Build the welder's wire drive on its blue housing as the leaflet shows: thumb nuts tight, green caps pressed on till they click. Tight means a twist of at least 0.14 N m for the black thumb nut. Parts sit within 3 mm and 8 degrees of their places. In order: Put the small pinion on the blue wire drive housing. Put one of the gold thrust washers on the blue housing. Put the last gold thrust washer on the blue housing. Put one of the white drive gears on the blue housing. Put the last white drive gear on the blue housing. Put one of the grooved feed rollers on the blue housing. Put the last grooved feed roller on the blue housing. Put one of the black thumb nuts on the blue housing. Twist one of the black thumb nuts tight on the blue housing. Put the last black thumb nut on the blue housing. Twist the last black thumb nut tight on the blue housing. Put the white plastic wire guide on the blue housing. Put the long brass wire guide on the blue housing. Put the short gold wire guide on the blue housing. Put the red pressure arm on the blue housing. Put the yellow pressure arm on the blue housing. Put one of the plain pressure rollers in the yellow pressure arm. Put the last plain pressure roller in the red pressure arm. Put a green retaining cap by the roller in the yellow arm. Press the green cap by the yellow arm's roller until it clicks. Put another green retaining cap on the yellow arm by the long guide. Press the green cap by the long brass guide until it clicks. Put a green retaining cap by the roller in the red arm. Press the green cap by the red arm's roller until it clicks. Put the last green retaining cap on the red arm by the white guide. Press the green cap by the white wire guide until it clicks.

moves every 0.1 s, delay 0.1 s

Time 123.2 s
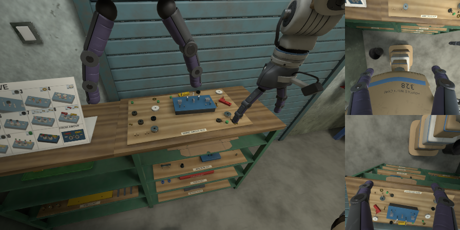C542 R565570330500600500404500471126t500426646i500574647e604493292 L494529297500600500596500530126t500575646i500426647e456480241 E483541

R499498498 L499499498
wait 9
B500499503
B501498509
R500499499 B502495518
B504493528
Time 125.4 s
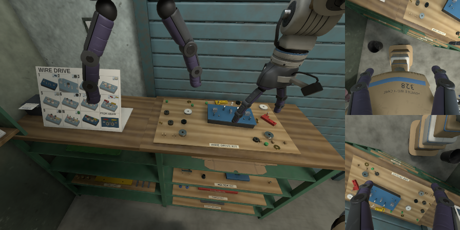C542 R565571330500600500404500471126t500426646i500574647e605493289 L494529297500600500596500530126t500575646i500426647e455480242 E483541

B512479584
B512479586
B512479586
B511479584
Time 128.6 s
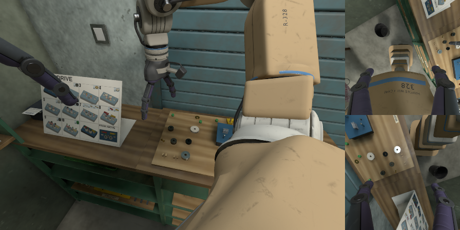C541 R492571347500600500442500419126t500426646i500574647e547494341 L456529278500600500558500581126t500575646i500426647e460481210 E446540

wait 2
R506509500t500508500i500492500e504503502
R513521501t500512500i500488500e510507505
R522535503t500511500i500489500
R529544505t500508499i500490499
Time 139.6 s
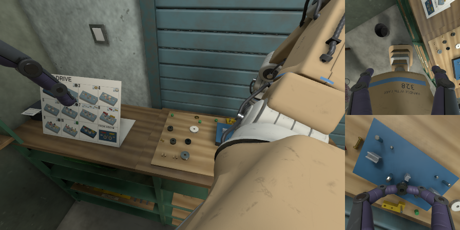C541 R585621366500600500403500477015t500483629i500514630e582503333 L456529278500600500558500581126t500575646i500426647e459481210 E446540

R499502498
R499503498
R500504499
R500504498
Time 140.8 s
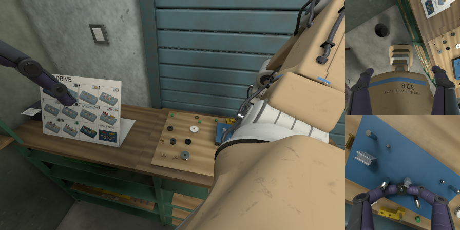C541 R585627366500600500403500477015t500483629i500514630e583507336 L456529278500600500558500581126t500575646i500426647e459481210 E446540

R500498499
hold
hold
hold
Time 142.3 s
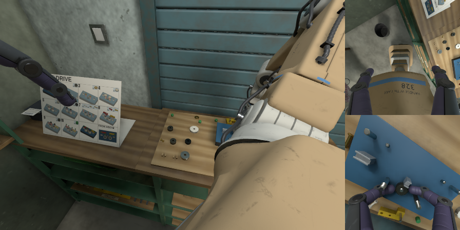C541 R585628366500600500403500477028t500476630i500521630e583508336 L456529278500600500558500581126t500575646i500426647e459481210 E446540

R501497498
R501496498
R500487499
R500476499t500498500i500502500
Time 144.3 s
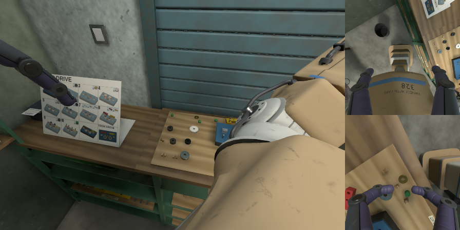C541 R618627309500600500430500428034t500475630i500526630e597503313 L455529278500600500558500581126t500575646i500426647e458481211 E446540

hold
hold
hold
hold
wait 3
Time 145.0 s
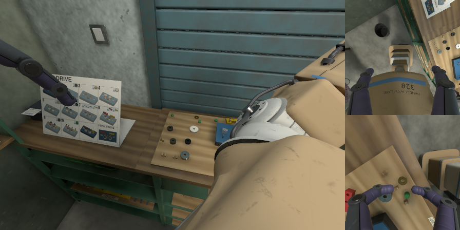C541 R618627309500600500430500429034t500475630i500526630e598503312 L456529278500600500558500581126t500575646i500426647e459481211 E446540

hold
R499509499501500500500e509508491
R498518499e516515484
R498520499e517517482
R500516499e513515485
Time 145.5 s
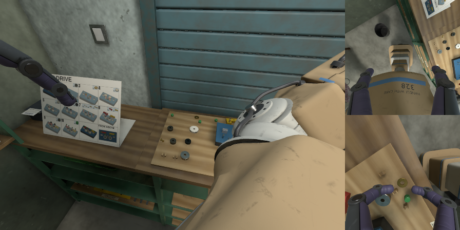C541 R618632309500600500430500429034t500475630i500526630e601506308 L456529278500600500558500581126t500575646i500426647e459481211 E446540

R499511499e509512490
R499506500e505508496
R499502499e503504498
R500501499e502503499
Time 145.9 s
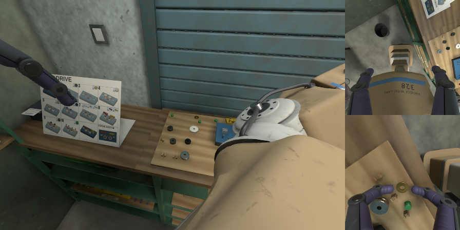C541 R618637309500600500430500429034t500475630i500525630e605511303 L455529278500600500558500581126t500575646i500426647e459481211 E446540

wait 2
Rt500499501i500500501
Rt500506501i500496501
hold
Rt500505500
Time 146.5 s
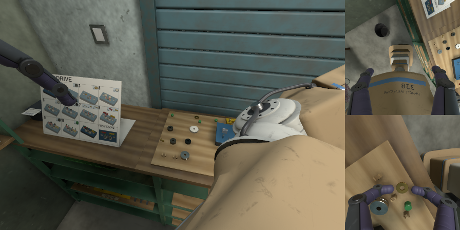C541 R618637309500600500430500429033t500475630i500525630e606511303 L456529278500600500558500581126t500575646i500426647e459481211 E446540

Ri500495500
Rt500502500i500495500
hold
Rt500502500i500496500
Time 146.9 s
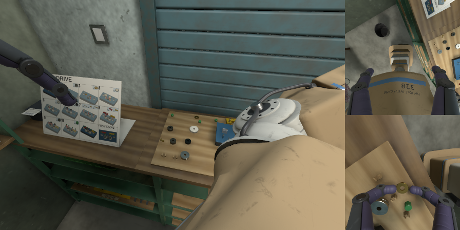C541 R618637309500600500430500429024t500480630i500521630e605511303 L456529278500600500558500581126t500575646i500426647e459481211 E446540

Rt500503500i500496500
Ri500496500
Rt500501500i500500501
Rt500500499i500498499
Rt500502499i500495498
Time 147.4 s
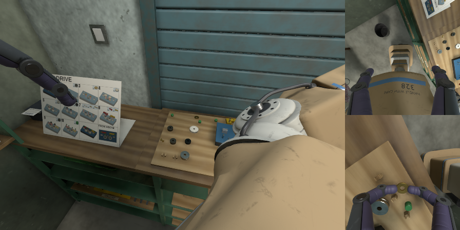C541 R618637309500600500430500429019t500481630i500517630e605511303 L456529278500600500558500581126t500575646i500426647e459481211 E446540

Rt500502499
Rt500503499
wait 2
R499497499
R499494499
R499491499
R499487500e493491507
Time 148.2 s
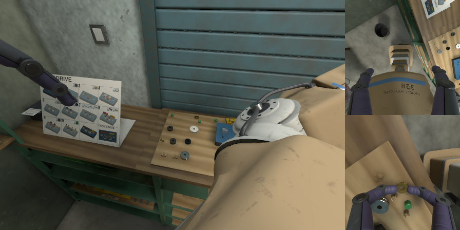C541 R618636309500600500430500429018t500482630i500517630e605510303 L456529278500600500558500581126t500575646i500426647e459481211 E446540

R498483503e489487513
R495480509e486485516
R489480523500499500500e481484526
R483480538500498500500e476485532
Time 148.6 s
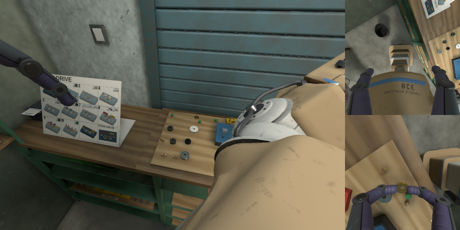C541 R616629312501600500430500428018t500482630i500517630e601505307 L456529278500600500558500581126t500575646i500426647e459481211 E446540

R477480548500498501500e475485529
R474479554501497501500
R474480556501497500500
R474482557500497500500
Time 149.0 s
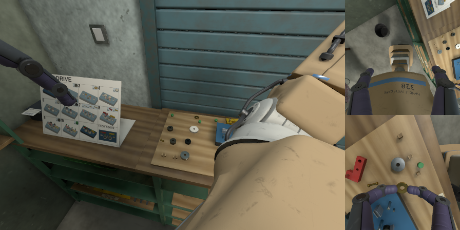C541 R607621332500600500433500426018t500482630i500517630e590498318 L456529278500600500558500581126t500575646i500426647e459481210 E446540

R474484556500497501500
R476488552501497501500
R480492544
R484496534501499500500e497508512
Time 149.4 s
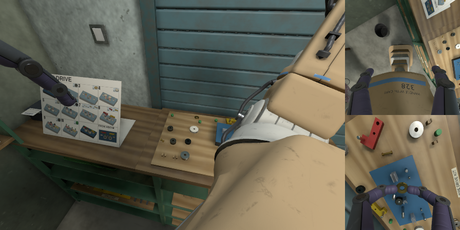C541 R597615355500600500436500423018t500482630i500516630e582496326 L456529278500600500558500581126t500575646i500426647e459481210 E446540

R491501520
R495505510
hold
hold
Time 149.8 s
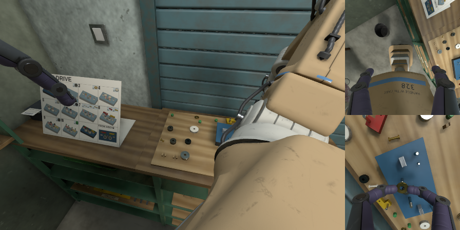C541 R593617363500600500436500423018t500482630i500516630e581499330 L456529278500600500558500581126t500575646i500426647e459480210 E446540

hold
R500499499
hold
hold
hold
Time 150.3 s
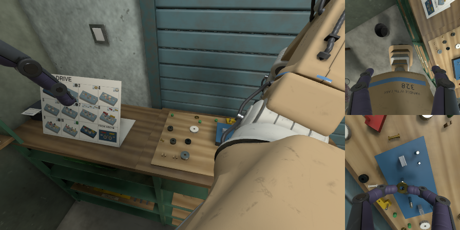C541 R593617363500600500436500423018t500482630i500517630e581499331 L456529278500600500558500581126t500575646i500426647e459481210 E446540

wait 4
R501499498
R501501497500499500500
R501503498
R500504498
R500504498
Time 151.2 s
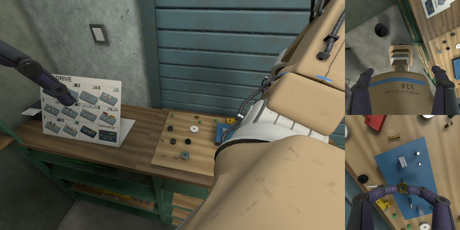C541 R593618363500600500437500422018t500482630i500517630e582500331 L456529278500600500558500581126t500575646i500426647e459481210 E446540

R500505498
R500505499
R500504499
R500504499
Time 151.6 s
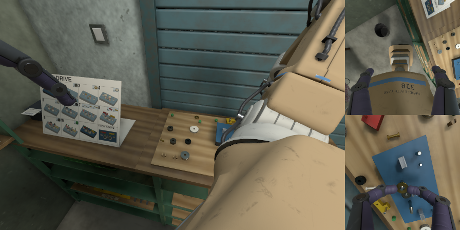C541 R593621363500600500437500422018t500482630i500517630e582502332 L456529278500600500558500581126t500575646i500426647e459481210 E446540

R501504498
R500505498
R500504499
R500504499
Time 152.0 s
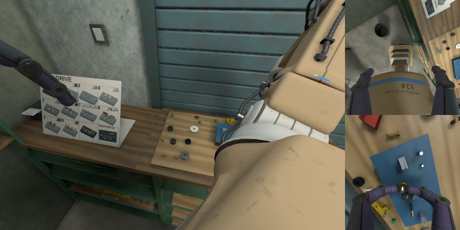C541 R593623363500600500437500422018t500482630i500517630e583504333 L456529278500600500558500581126t500575646i500426647e459481210 E446540

R500504498
R500505498
R500505499
R500504499
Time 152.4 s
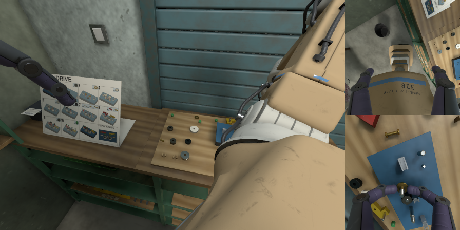C541 R593625363500600500437500422018t500482630i500516630e583505334 L456529278500600500558500581126t500575646i500426647e459481210 E446540

R500503499
hold
hold
hold
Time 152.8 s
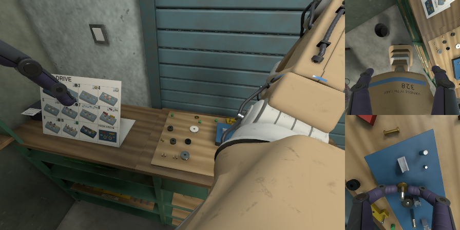C541 R593627363500600500437500422018t500482630i500517630e584507335 L456529278500600500558500581126t500575646i500426647e459481210 E446540

Rt500502500i500497499
Rt500501500i500499500
R500498498t500498500i500502500
R500498498t500495500i500504500
Rt500495500i500505500
Ri500505500
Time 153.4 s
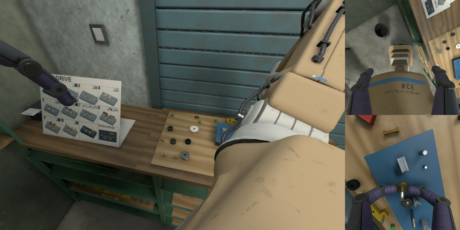C541 R593627363500600500437500422021t500480630i500518630e584507335 L456529278500600500558500581126t500575646i500426647e459481210 E446540

hold
hold
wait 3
R500498499
R500492499
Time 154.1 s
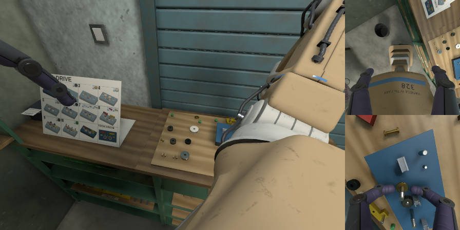C541 R593627363500600500437500422029t500477630i500523630e584507335 L456529278500600500558500581126t500575646i500426647e459481210 E446540

R500482499
R499473499t500497500i500503500
R497470500500501500500
R489475506500502501500t500498500
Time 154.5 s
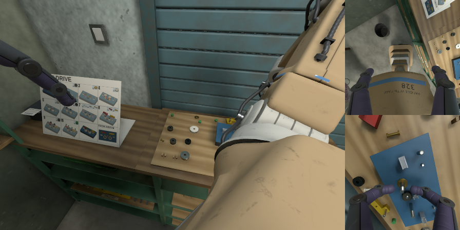C541 R593621363500600500437501422030t500476630i500523630e582502332 L455529278500600500558500581126t500575646i500426647e459481210 E446540

R477486515500504501500
R466495525500507500500
R456500531500510500500
R451503534500513500500
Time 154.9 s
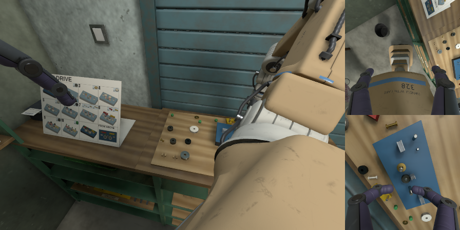C541 R584615370500600500432500426035t500474630i500526630e578499333 L456529278500600500558500581126t500575646i500426647e459481211 E446540

R449507534500514500500
R449511534500515501500
R450512535501515501500e477528530
R452511534501513500500e471527529
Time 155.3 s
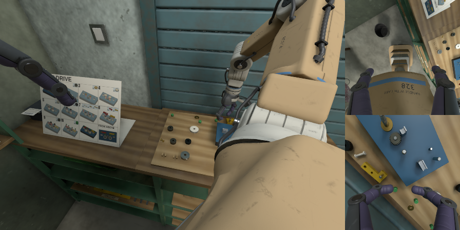C541 R563618384500600499419500441035t500474630i500526630e572507344 L456529278500600500558500581126t500575646i500426647e459480210 E446540

R454510532501511500500e468526526
R458510528501510501500e468524521
R466508522501507501500
R476506516501504501500
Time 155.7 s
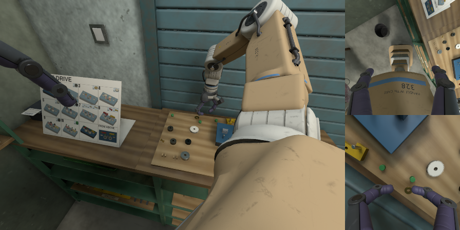C541 R545624398501600499410500456035t500474630i500526630e559518354 L456529278500600500558500581126t500575646i500426647e459480210 E446540

R484504509502502501500
R492503504
R497500501
R500499499500500500500
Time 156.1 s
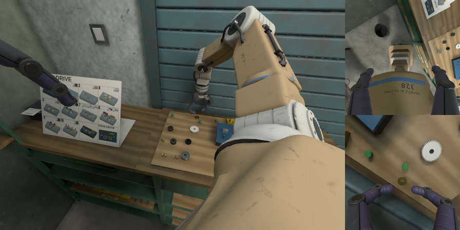C541 R538627403500600500408500460035t500474630i500526630e552522357 L456529278500600500558500581126t500575646i500426647e459480209 E446540

hold
hold
hold
hold
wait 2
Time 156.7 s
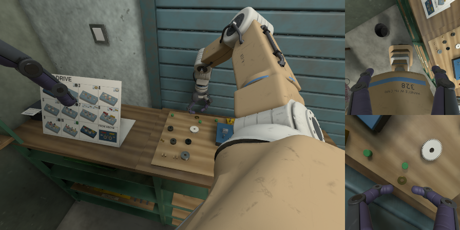C541 R537627403500600500408500460035t500474630i500526630e552522357 L456529278500600500558500581126t500575646i500426647e459480210 E446540

hold
R500497498
hold
hold
R501498498
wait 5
R501508498
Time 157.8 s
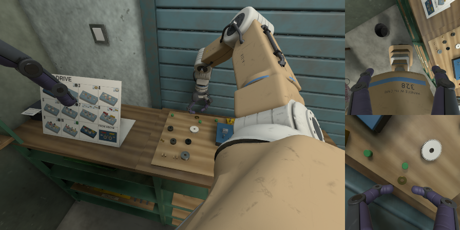C541 R537627403500600500408500460035t500474630i500526630e552522357 L456529278500600500558500581126t500575646i500426647e459480210 E446540

R501518499
R500521499
R500516499
R500510499
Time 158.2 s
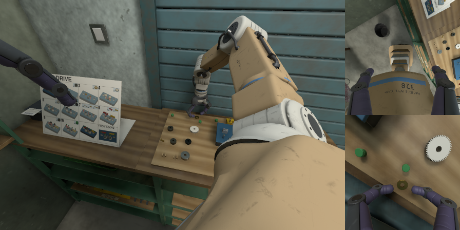C541 R537634403500600500408500460035t500474630i500526630e551526359 L456529278500600500558500581126t500575646i500426647e459480210 E446540

R501505498
R500502498
hold
hold
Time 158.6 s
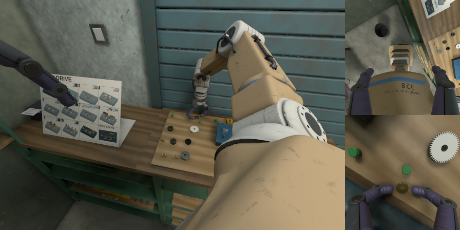C541 R537637403500600500408500460035t500474630i500525630e550529359 L456529278500600500558500581126t500575646i500426647e459480210 E446540

Rt500506501i500496501
Rt500506500
hold
Rt500503500i500495500
Ri500495500
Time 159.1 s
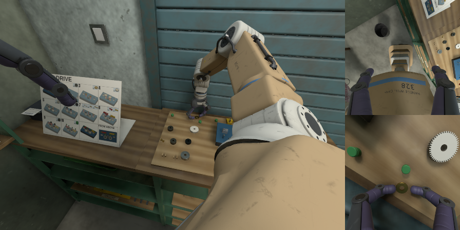C541 R537637403500600500408500460027t500479630i500523630e550529359 L456529278500600500558500581126t500575646i500426647e459480210 E446540

Rt500502500i500495500
Rt500497500i500495500
R501499498i500495500
hold
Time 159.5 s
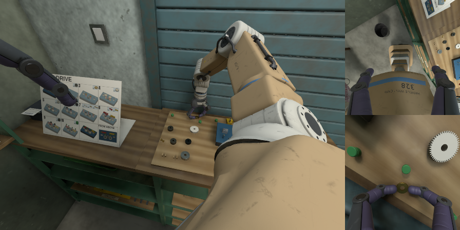C541 R537637403500600500408500460021t500480630i500518630e550529359 L456529278500600500558500581126t500575646i500426647e459480210 E446540

Ri500495501
hold
Ri500495500
Rt500502500i500499500
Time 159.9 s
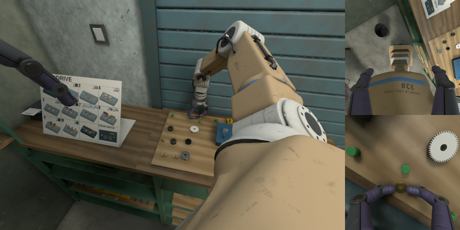C541 R537637403500600500408500460020t500477630i500515631e550529359 L456529278500600500558500581126t500575646i500426647e460480210 E446540

Rt500504499i500497498
Rt500505499i500495498
hold
Ri500494498
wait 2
R501497498
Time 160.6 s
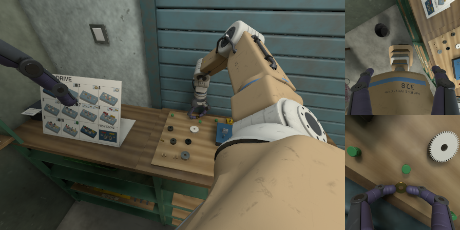C541 R537637404500600500408500460019t500479630i500515631e550529359 L456529278500600500558500581126t500575646i500426647e459480210 E446540

R501494498
R501490498
R501486497t500504498i500494497
R503483495
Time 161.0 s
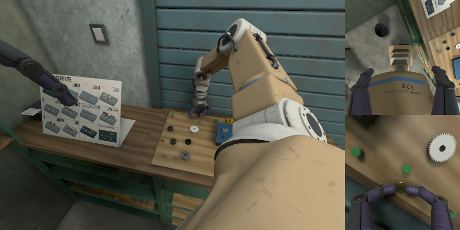C541 R538634403500600500408500460018t500479630i500514631e551528359 L456529278500600500558500581126t500575646i500426647e459480210 E446540

R507481492500499500500
R518480483500496500500
R529481474500494500500
R538481465500491500500e536476480
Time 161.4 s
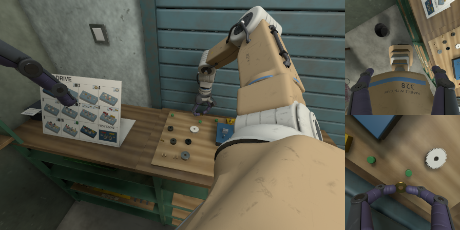C541 R543627399500600501410500457018t500479630i500514631e557522356 L456529278500600500558500581126t500575646i500426647e460480210 E446540

R542480460500488500500e533472475
R545479457499487500500e528469472
R544480458499487499500
R542482461499488499500
